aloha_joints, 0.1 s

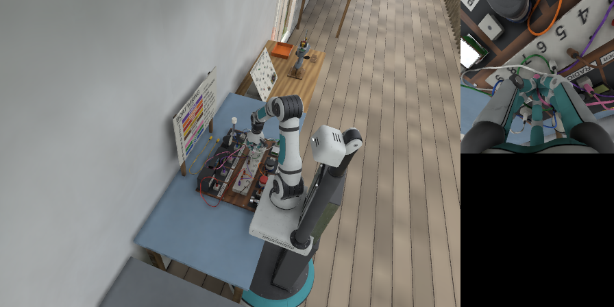R joints 53 21 122 0 37 -54, 323 -351 899, 0 0 -100, 100 1 0, 1, tips 0 -8 144, 8 -3 145, 5 7 145, -5 7 145, -9 -3 145. Torso joints 663. Base. Camera 70 810 2196, 21 -62 -76, -93 -37 4
[0.930, 0.358, 2.127, 0.002, 0.653, -0.939, 0.00, 0.000, -0.008, 0.144, 0.008, -0.003, 0.145, 0.005, 0.007, 0.145, -0.005, 0.007, 0.145, -0.009, -0.003, 0.145, 0.663, 0.000, 0.000, 0.000]

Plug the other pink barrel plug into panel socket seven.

[0.929, 0.372, 2.126, 0.002, 0.642, -0.938, 0.23, 0.000, 0.018, 0.122, -0.029, 0.009, 0.107, -0.018, -0.024, 0.107, 0.018, -0.024, 0.107, 0.027, 0.009, 0.107, 0.663, 0.000, 0.000, 0.000]
